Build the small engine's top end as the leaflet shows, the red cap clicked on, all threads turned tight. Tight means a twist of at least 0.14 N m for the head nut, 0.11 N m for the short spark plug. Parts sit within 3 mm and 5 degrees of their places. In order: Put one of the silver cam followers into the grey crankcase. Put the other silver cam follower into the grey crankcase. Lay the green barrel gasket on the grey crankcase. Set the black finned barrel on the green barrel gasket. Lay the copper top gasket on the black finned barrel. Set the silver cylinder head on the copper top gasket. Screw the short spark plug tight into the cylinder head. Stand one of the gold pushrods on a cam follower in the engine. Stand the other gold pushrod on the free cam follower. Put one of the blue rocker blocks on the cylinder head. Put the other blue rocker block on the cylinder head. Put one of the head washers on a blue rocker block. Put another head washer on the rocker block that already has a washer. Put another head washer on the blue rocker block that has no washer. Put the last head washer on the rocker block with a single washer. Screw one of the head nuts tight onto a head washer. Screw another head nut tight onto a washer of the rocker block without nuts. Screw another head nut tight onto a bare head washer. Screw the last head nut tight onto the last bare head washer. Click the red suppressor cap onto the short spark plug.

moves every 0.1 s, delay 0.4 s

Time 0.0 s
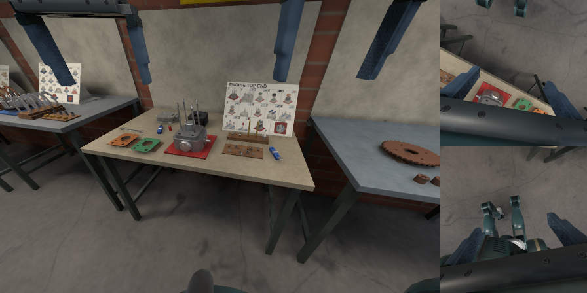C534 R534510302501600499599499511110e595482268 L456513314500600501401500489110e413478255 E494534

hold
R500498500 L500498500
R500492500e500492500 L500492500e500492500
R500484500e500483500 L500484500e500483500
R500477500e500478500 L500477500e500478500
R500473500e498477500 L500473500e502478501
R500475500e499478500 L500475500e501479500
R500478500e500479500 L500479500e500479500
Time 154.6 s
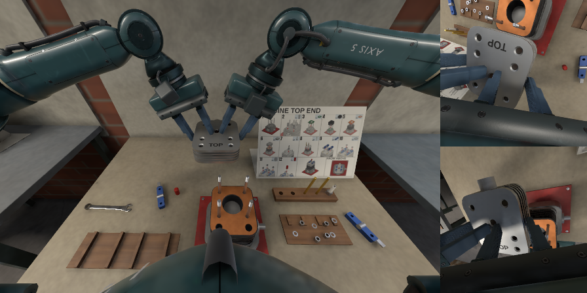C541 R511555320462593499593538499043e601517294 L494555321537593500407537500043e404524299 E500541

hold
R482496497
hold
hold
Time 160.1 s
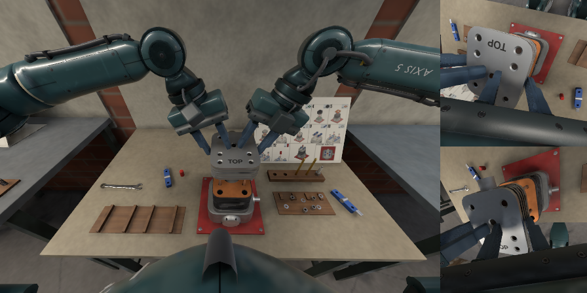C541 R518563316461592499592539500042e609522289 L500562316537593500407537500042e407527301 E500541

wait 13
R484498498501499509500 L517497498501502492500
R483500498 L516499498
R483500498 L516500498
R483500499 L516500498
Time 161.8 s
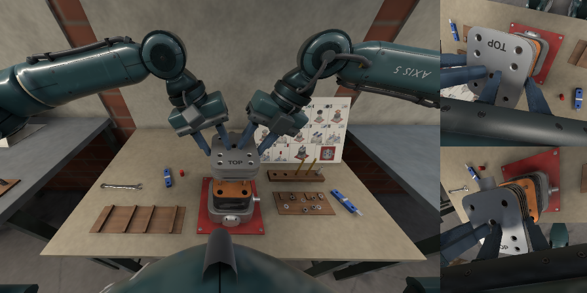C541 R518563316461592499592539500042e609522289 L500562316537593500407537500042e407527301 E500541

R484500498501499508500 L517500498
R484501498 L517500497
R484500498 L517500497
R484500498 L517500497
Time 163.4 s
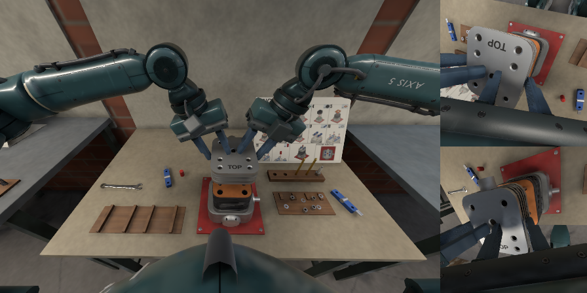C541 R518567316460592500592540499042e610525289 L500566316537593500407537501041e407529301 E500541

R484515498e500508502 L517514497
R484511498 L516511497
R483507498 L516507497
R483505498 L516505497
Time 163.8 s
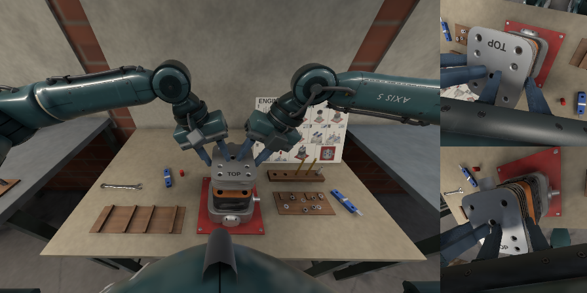C541 R518575316460592500592540499042e610529290 L500575316536593500407536501042e407533302 E500541

R484504498 L517503497
R484501498 L517500497
hold
hold
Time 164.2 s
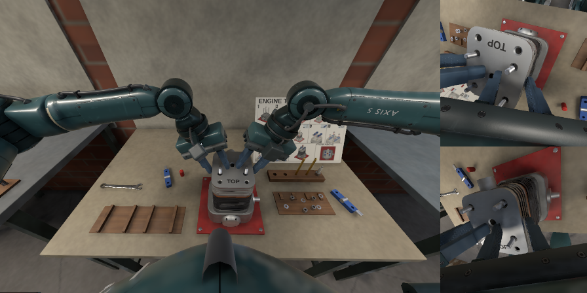C541 R518582316460591500591540499042e611530290 L500581317536593500407536501041e406536302 E500541

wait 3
R492499498501499507509 L508498497501501492509
R502499498 L498498497e487503492
R511498498 L490497498
R517496498 L483496500
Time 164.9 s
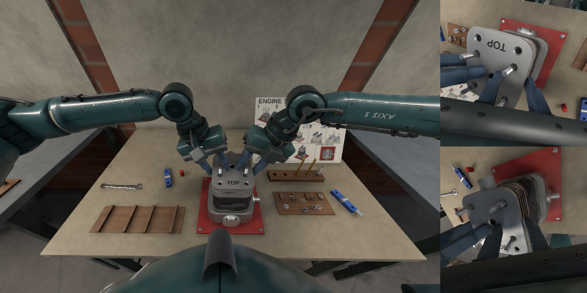C541 R518582316459591500591541500043e611530290 L500582317537593500407537501041e406537302 E500541

R513486499 L486487501
R507476500 L492476500
R504466500 L497465500
R503462500 L497462500
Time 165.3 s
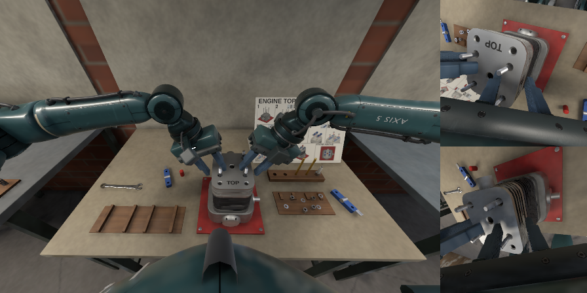C541 R522581315454589501589546501040e616533285 L496581316542591501409542502040e400537298 E500541

R502466500e499486498 L498466501
R501475499e498486498 L499475500
R501486500e499493499 L500486500
Re500499500
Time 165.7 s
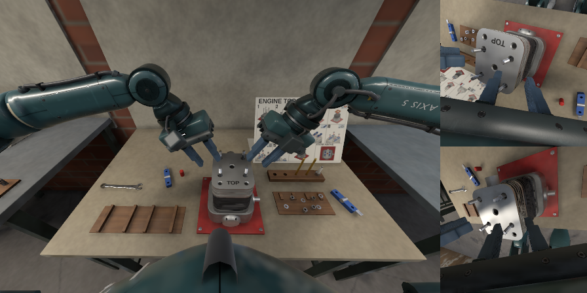C541 R524569315454589501589546500040e617529283 L494568316543590501410543502040e399532297 E500541

hold
L500501500
hold
hold
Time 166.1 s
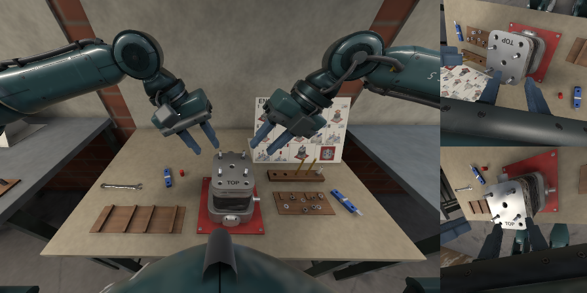C541 R525562315454589501589546501040e617525283 L493561316543590500410543502040e399529297 E500541

L500500501
R500501501
L500500501
hold
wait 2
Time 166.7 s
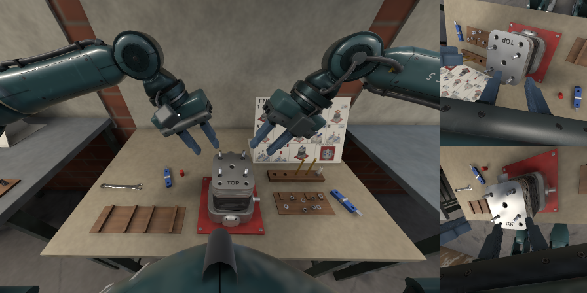C541 R525562315454589501589546501040e617525283 L493561316543590500410543502040e399529297 E500541

R513505506499508498500 L486499500499500503500
R527511512499516495497 L470497499499501505500
R538516516499523493500 L458494499500501507500e478494481
R544519518498527492500 L452493499500500509500
R547520519497528492500 L449493499500500510500
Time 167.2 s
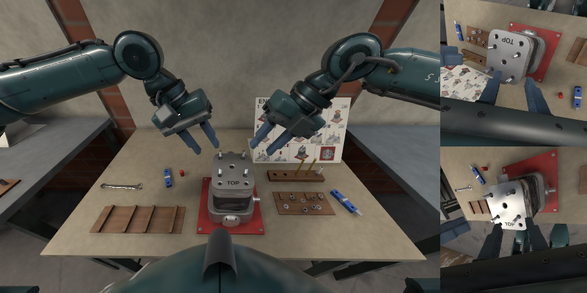C541 R525562316454589501589546500040e617526282 L493561316542591500409542502040e398529296 E500541

R548520520496528492500e509502486 L448494499500500510500
R547520519495528492500 L448494499500500510500
R547519518495528493497 L449494499500500511500
R547520517494528493500 L449494499499500511500
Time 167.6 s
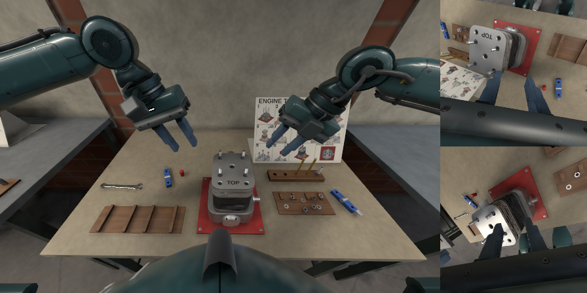C541 R542569323466593513587536467037e623528274 L475558316532595500405532502040e389527287 E500541

R547520517494528494497 L449494499499500510500
R545520516493528495500 L448494500500501510500
R545520515493528496500 L448495500500501510500
R544522515492528496500e498501504 L450498499500500508500e487502477
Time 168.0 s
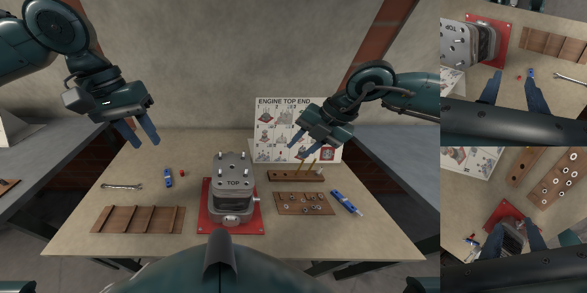C541 R564579332485598516566522428034e626530270 L450556316516599500401516502040e381527278 E500541

R543523515492528497500 L454501499500500505500
R541525515492526498500 L466505499500500503500
R538529513493523499497 L480508500
R533534512496514499500 L492506500
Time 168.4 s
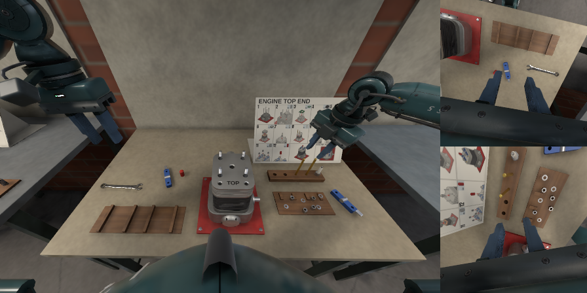C541 R581587338495599510536511407033e626532271 L431554316504600500400504503040e375529269 E500541

R527537510 L497502500
R517533506
R508525503
R502513502
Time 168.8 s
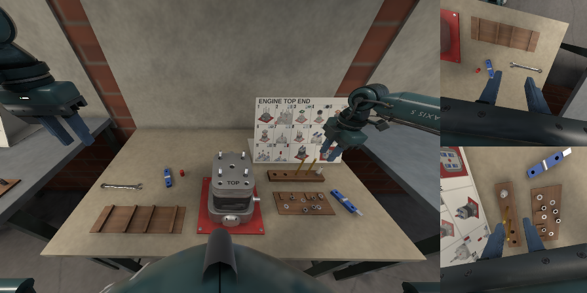C541 R598598344499600499500499400030e624535275 L418556315500600499400500503040e372531263 E500541

R500505501
hold
hold
hold
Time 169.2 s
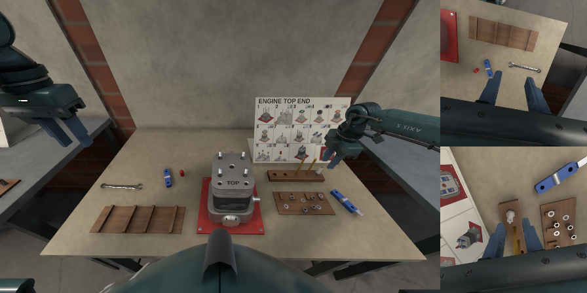C541 R604611347500600499499499400030e623539276 L418556315500600500400500503040e372531263 E500541

hold
R498506503500501500500
R496513505
R497521504
R499525501
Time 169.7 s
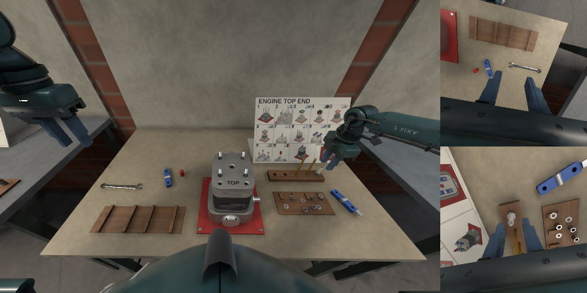C541 R604611347500600500499500400030e623539276 L418556315500600500400500503040e372531263 E500541

R500524500e497505504
R500521500
R500516500
R500512500
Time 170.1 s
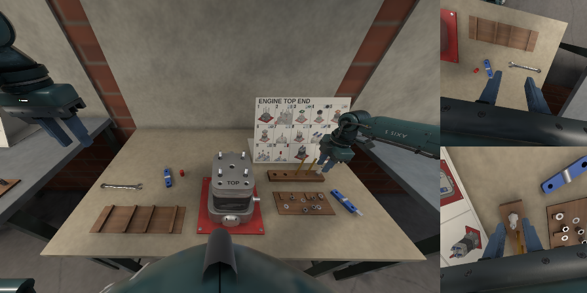C541 R603619348500600499499499400030e621542279 L418556315500600500400500503040e372531263 E500541

R500506500
hold
R500500500
R501500500500500500471
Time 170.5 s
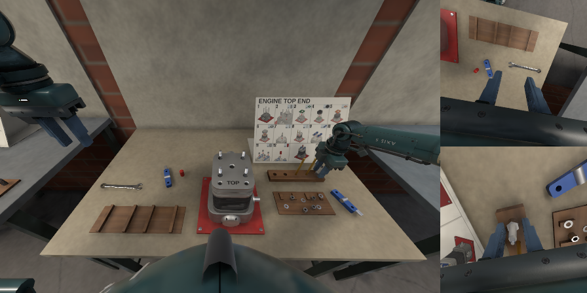C541 R603626348500600499498499400030e620544281 L418556315500600500400500503040e372531263 E500541

R500500500
hold
hold
hold
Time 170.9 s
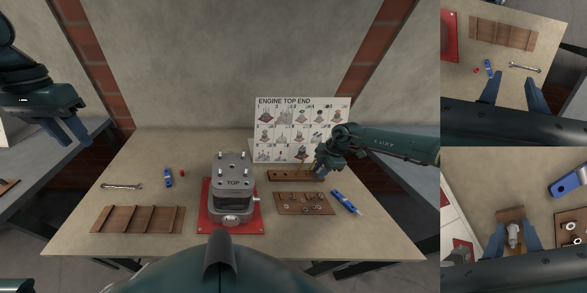C541 R603627348500600499499499400023e620544281 L418556315500600500400500503040e372531263 E500541

hold
R500489500
R500478500500499500500
R500467500500491500500
R499459500500481500500
